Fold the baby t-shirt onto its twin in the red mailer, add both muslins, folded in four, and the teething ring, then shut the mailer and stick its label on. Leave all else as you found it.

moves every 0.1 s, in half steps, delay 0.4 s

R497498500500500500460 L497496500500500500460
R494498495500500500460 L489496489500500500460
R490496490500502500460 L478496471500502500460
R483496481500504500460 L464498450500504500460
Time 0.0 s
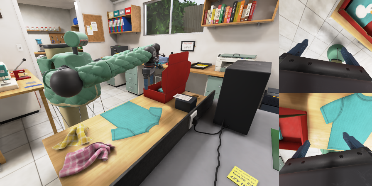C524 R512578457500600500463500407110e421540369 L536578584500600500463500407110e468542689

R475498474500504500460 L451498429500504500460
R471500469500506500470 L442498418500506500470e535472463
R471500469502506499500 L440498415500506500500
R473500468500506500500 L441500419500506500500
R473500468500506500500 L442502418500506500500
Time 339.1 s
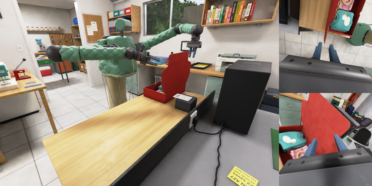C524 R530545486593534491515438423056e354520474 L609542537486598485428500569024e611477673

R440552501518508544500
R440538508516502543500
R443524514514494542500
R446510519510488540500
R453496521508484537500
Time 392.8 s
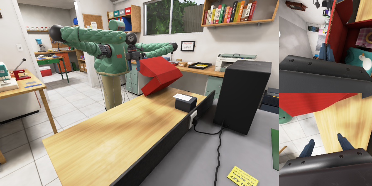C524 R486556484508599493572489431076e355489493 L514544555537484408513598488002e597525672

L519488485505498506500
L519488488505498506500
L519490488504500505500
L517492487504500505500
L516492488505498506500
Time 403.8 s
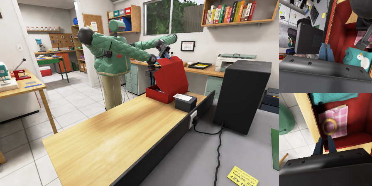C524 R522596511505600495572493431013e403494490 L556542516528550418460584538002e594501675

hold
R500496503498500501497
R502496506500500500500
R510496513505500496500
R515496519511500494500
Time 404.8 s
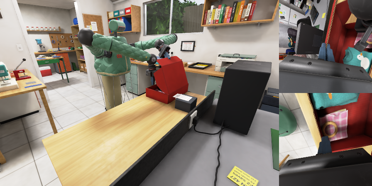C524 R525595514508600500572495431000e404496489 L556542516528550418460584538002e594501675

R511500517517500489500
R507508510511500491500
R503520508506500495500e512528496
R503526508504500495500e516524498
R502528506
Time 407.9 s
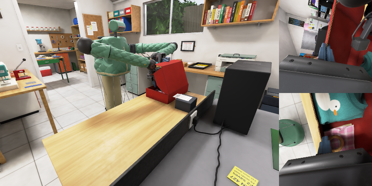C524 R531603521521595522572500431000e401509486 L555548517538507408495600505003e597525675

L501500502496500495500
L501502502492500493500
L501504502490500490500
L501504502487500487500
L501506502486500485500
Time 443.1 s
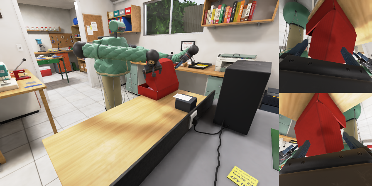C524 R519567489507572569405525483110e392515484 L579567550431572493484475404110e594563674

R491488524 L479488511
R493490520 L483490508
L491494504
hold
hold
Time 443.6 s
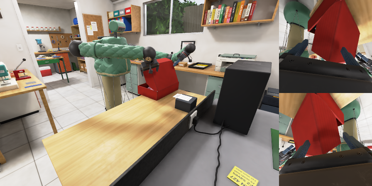C524 R515564495507573568405525483110e386513484 L574564554432573493484476404110e595562678

hold
R500496507 L495496504
R503496510 L493496500
R504496512 L490498497
R507498515 L489498496
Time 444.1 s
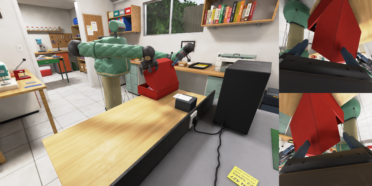C524 R514563497507573568405525483110e385513484 L572563555432573493484476404110e595562679

R508498514 L489498496
R510498513 L491498494
R510498510500502500500 L492500493498496501500
R512498509502506499500 L496500491498494501500
R512498506500506497500 L497500490498494501500
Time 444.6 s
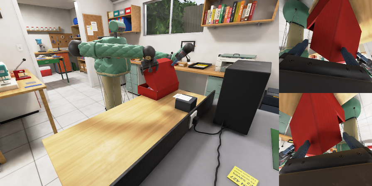C524 R515563499507573568405525483110e386513484 L570563554432573493484476404110e595563678

R512498503500504497500 L499500488498494501500
R514500502 L499500488498496501500
R516500501502502499500 L500500490497498500500
R513500500 L501500492
R510498500 L500498493500500500500
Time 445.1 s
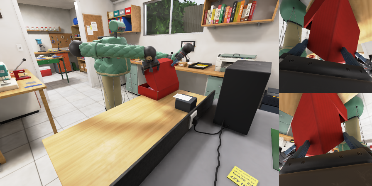C524 R518563500509573568404525486110e387514484 L569563552432572490487475404110e594563677

R507498502499500498500 L498498497
R504498505
hold
hold
hold
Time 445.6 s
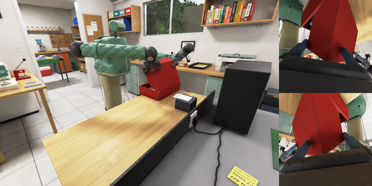C524 R521563499511572569404526489110e389514484 L570563549432572487491474404110e594564676

R504498505 L497498500
R507498502 L499498496498502501500
R511498501502500499500e531504501 L500498493498500501500
R516498501502502499500 L500500490
R517498499 L500500487500500500500
R517498499 L499500486500500500500
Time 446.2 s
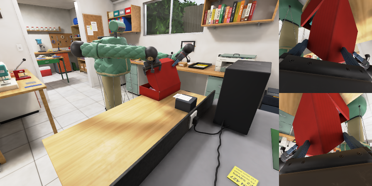C524 R521563499512572568404526489110e389514484 L570564548432572487492474404110e594564676

R517498499499500498500 L499500486499500498500
R517498502499500498500 L499500486
R517498502500500497500 L499498488500502500500
R517498502 L499498488500502500500
R514498502 L497500490500502500500
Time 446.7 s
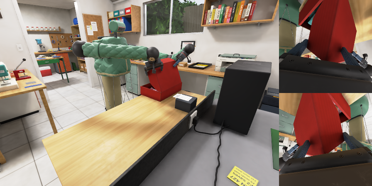C524 R525564497513571569404527491110e392514485 L571564545432571484495473404110e594564674

R512498503 L497498492
L498498497
hold
hold
R504498505499500498500 L497498500
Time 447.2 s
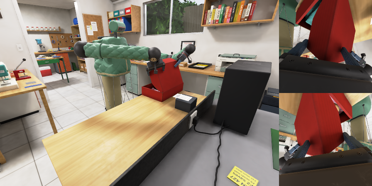C524 R528564496515571569404528493110e395515485 L572564542431571482497472404110e593564671

R507498502 L498498497
R511498501 L500498493500502500500
R516498501 L499498488
R517498499 L500498487499502498500
R516498501 L500498487499502498500
R514498502e541504504 L501498489
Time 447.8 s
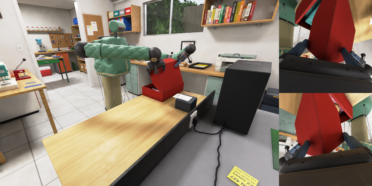C524 R529564496516571569404528493110e396515485 L573564541432571482497473404110e593564670

R514498502e539500505 L501498489
R516496501 L500496487500500500500
R516496501 L500496487
R512496503 L500496490
R508498504 L501498494
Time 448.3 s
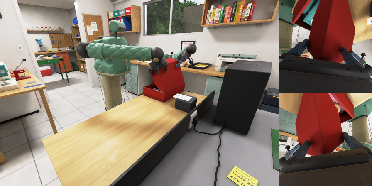C524 R533564495516571569404528493110e399515485 L573564537432571481497472404110e592563667

hold
R501496504
R501496504
hold
hold
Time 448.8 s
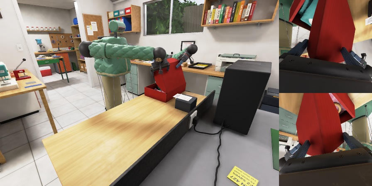C524 R536564494516571569404528493110e403514486 L574564534432571482497473404110e591562664

L501496502500502500500
L501496502500504497500
L504494502502508496500
L504494502502510496500
L504494502502512496500
L504494502504512495500
L504494502504512495500
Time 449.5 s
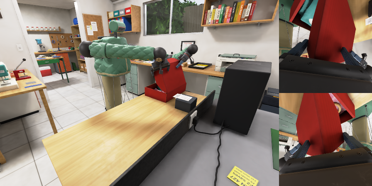C524 R536564494516571569404528493110e403515486 L574564534432571483496473404110e591562663

L504494502504512495500
L503496500502512493500
L502494499502512493500e489478466
L503494500502512493500
L503494500502512493500e493466470
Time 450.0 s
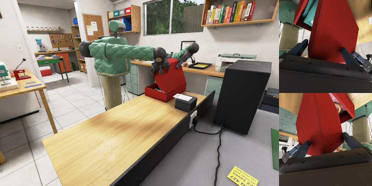C524 R536564494516571569404528493110e403515486 L575563533433574491486476404110e590558658

L503496500502510493500
L503494500502510493500e493464470
L502494499502510493500
L500492497501510492500e490464467
L499496496501510492500e489466466
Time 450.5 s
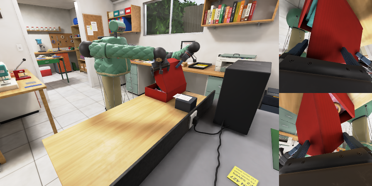C524 R536564494516571569404528493110e403514486 L576563533437578500475479405110e589552654

L498494494502510493500
L495496496502506496500e487478467
L496496498500504497500
L498496501e491484479
Le490496480
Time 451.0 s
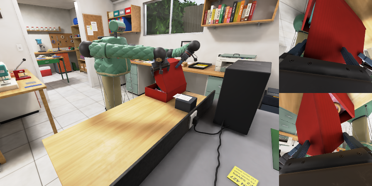C524 R536564494516571569404528493110e403514486 L577562531443582506466483408110e589543651

hold
hold
R500496503500500500500 L496496501
R500496503502502499500
L494498499
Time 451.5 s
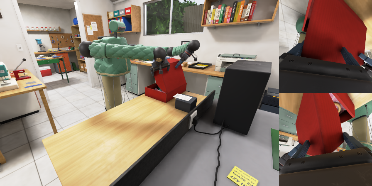C524 R536564494516571569404528493110e403515486 L576562530445583508463484409110e589538650

L494498499
R501496502 L493498498
L494498499
L494498499
L493498498
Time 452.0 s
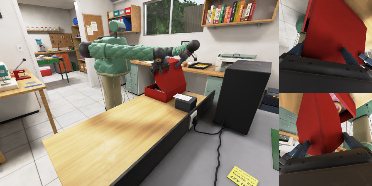C524 R536564494517570569404529494110e402515485 L576562530445583509463484409110e588538650

L493498498
L493498498
L494498499
L494498499
hold
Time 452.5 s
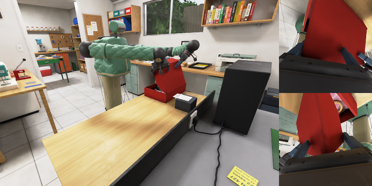C524 R536564494517570569404529494110e403515486 L575562528445583509463485408110e588538648

hold
hold
R498498507499500498500 L496500505
R496500508499500496500 L493502508497502500500
R493504510501498494500 L490504510
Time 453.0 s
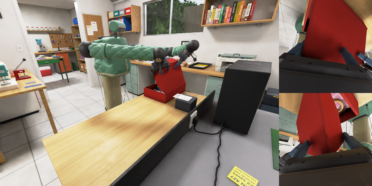C524 R536564494517570569404529494110e403515486 L574562527445583509463485409110e587538647

R491506512501498494500 L489504511496502501500
R490506513500498493500 L487504513494502499500
R491506512501498492500 L490506513494502499500
R491506512501498492500 L490506513
R491508512500496493500 L490506513497502500500
R491508512500496493500 L489506511494504499500
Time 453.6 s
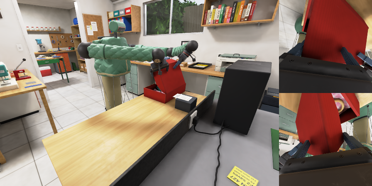C524 R535565495518570569405532493110e400517485 L572563529445583507462483409110e588540649

R491508512500498493500 L489506511
R491508512501498492500 L490508513496502498500
R491508512501496492500 L490508513496502498500
R494506509e510514500 L492506509497502500500
R496504508499498496500e513508500 L493504508498502501500
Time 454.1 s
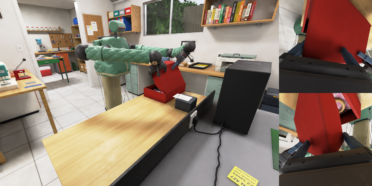C524 R533568497521568570408538490110e396519484 L570565531445584505460479411110e590543654

L496500505498502501500
R498500504
hold
hold
R498500504500500497500 L496500505
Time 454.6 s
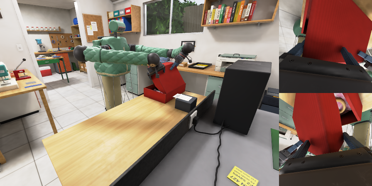C524 R531570499523567571411544488110e393521484 L568568533446584503459477412110e591544657

R496502508500498497500 L495504506497502500500
R494506509499496496500 L492508509496502498500
R493508510500496493500 L490510510496502498500
R491512512500496490500 L489512511496502498500e499508498
R493510510498496491500 L489510511494502499500
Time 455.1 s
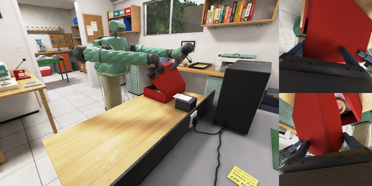C524 R531571500524567571411544488110e392522484 L567568533446584503459476412110e591545657

R494510512500496493500 L490510510494504499500
R493512510500496493500 L491512512496504498500
R493512510500496493500 L490512510496504498500
R493512510500496493500 L490512510496502498500
R494510509500496493500 L492510509497502500500
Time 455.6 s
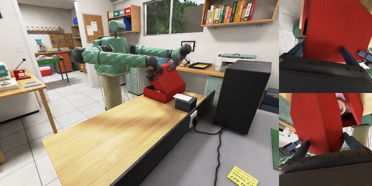C524 R529574501525565571415550485110e390525483 L565571535447585500457473414110e592547661

R498506507499496496500 L493506508497502500500
L496502505
R501498504
hold
hold
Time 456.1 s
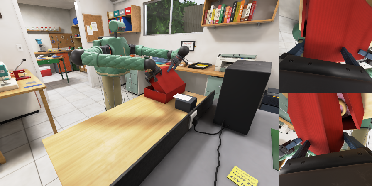C524 R527578503527564572418555481110e387528483 L563575537448585499455471416110e593549663

R498498504500500497500 L498500504
R496502505499498496500 L496504505497502500500
R496508508499496496500 L493508508
R496510508500496493500e517514499 L492512509496502498500
R494512509500494493500e513510500 L492514509496504498500
R494512509500494493500e513512500 L493512508496504498500
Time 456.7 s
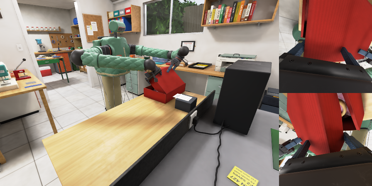C524 R527579504527564572419556480110e387529483 L562575538448585499454470416110e593550664

R496514508498494494500e513520500 L493514508496504498500
R496514508498496494500 L493514508
R498510507499496496500 L493510508497502500500
R496506505499498496500 L495506506497502500500
hold
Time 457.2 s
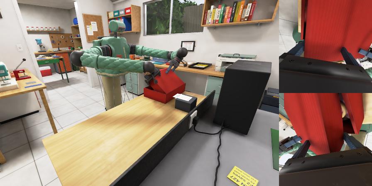C524 R525583505527563573424560476110e386530483 L561579539449586497452468418110e594552666

hold
hold
L500498503
hold
hold
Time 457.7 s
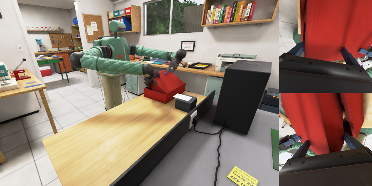C524 R525586506528562573427563474110e384533483 L560582540449586496450467420110e594554668

R498496501 L502500506
R495498496 L504500509
R490498493 L508500514499500498500
R486498488499498498500 L512500519498500497500
R483498488 L513500520
R483498488497500500500 L516500521
R485498487 L516498521
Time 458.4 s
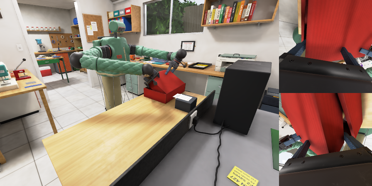C524 R524586505528562573427563474110e384533483 L561582541449586496451467420110e594554668

R485498487 L515498519499500498500
R490502493498500497500 L508502514498500497500
R492506499494500495500e503502500 L503506510495502494500e500502503
R492512503491500492500 L497512510493502490500e500502507
R494516505490500490500 L496514511490500490500
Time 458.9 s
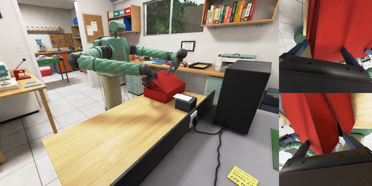C524 R520586501528563572428563473110e380533483 L564582545450586495450466420110e595555673

R495520506490500490500 L494518509490500490500
R496520505490500490500 L496520508490500490500
R496518505490500490500 L495518506490500490500
R498518504490500490500 L495518506490500490500
R498516504490500490500 L496516505491500489500
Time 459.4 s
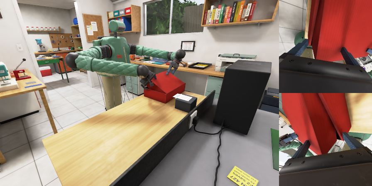C524 R518589500532565568432566469110e376533483 L565585547456589489448465422110e596555678

R498516504490500490500 L498516507491500489500
R498514504493500490500 L496514505493500490500
R498510501494500492500 L498512504495500494500
R498504501
R500498503 L500500503499502498500
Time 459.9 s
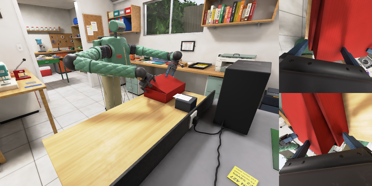C524 R517595501538568563438569463110e372536484 L564591548464592482445463425110e597557683

hold
hold
L501486504500502497500
L501472504499508496500
L501456504498514491500
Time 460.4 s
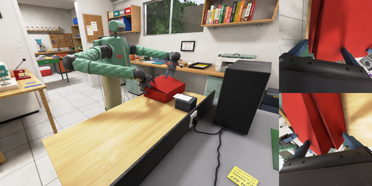C524 R517597501541568560441571461110e370537484 L563593549468592478443463427110e597558685

L501454504499518488500
L497456502499524483500e500466470
L494468502501530482500e498468468
L492472499500532480500
L488476497498532481500
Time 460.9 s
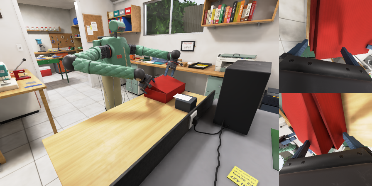C524 R517597501541568560441571461110e370537484 L564587549471593480436465431110e598556684

L482478496498532481500
L480482497500532480500
L479484496499532478500
L479488496497530480500
L478492497498530481500
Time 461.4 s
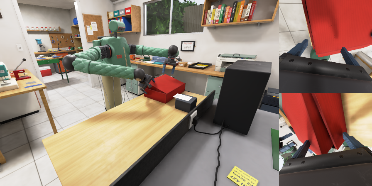C524 R517597501541568560441571461110e370537484 L561580548482597486415477452110e598547679

L480494497500530480500
L479498499500532480500e495484476
L476500498498532481500
L474502499498532481500
L474502499500532480500
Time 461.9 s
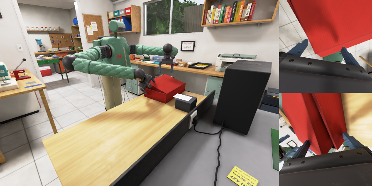C524 R517597501541568560441571461110e370537484 L556577547496599488403494478110e597542673

L473504501500532480500
L472504499498532481500
L469506499497532480500
L470508497497532480500
L472508496498530481500
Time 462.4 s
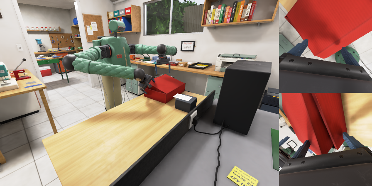C524 R517597501541568560441571461110e370537484 L550578546511598486401512507110e596538669

L472510493500530480500e492488473
Re519504498 L471514492500530480500
L471518489498532481500
L470526487498530481500
L470540487499528483500
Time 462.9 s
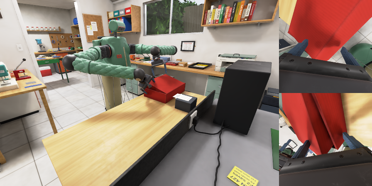C524 R517597501541568560441571461110e370537484 L542581544523595480411529534110e594535664

L475534487499522486500
L481524489500518490500
L489514496
L496502501499502498500
L500496503
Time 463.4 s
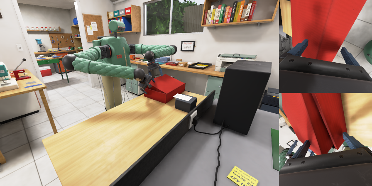C524 R517597501541568560441571461110e370537484 L535589540532590472429543556110e592533658

hold
hold
hold
L501498502501500502500
L503500500502500503500
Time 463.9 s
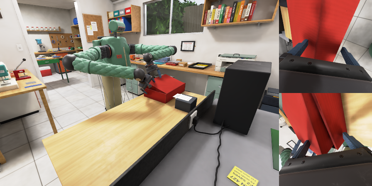C524 R517597501541568560441571461110e370537484 L533591539534589469434546560110e591534656

L504500499504500505500
L505500496504500505500
L506502495504500505500
L506502498504500505500
L504500499504500505500
L504500499502500503500
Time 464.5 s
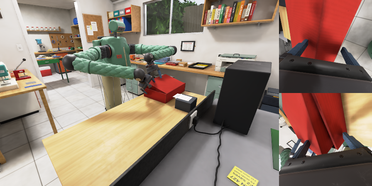C524 R517597501541568560441571461110e370537484 L534592539532590471433543561110e591535656

hold
L500498503501500502500
hold
hold
R497482500497498502500
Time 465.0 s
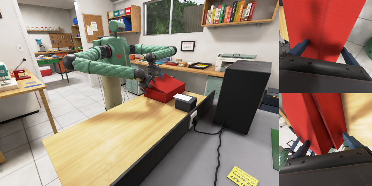C524 R517597501541568560441571461110e370537484 L535593537529592474432539562110e591535655

R496464498494498505500
R498448497493498508500 L500498503
R501442494490496510500
R516446491485494514500e553458497
R532454486481494517500
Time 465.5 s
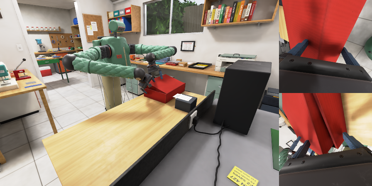C524 R517595500540569560441569459110e370536484 L535593537528592474431538562110e591536655

R551460481480494520500
R562464475480492520500
R566476477480492520500
R567480479479494519500e621466513
R565490486481494517500e615470518
